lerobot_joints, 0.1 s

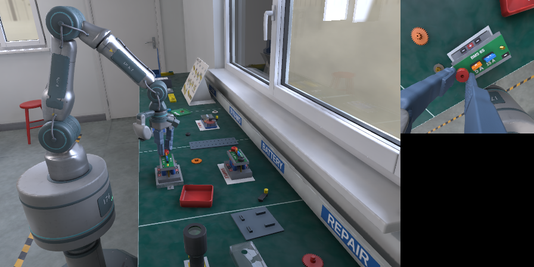R joints -8 10 129 -2 43 -134, 410 44 99, -3 -3 -100, -59 -81 4, 24. Torso joints 64. Base. Camera 647 -1026 629, -7 92 -39, 100 5 -5
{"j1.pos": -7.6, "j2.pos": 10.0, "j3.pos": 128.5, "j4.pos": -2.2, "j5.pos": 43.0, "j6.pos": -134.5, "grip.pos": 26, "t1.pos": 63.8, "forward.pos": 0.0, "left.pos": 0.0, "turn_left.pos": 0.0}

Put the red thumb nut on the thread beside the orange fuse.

{"j1.pos": -7.6, "j2.pos": 10.3, "j3.pos": 128.7, "j4.pos": -2.2, "j5.pos": 42.5, "j6.pos": -134.5, "grip.pos": 16, "t1.pos": 63.7, "forward.pos": 0.1, "left.pos": -0.2, "turn_left.pos": 0.0}
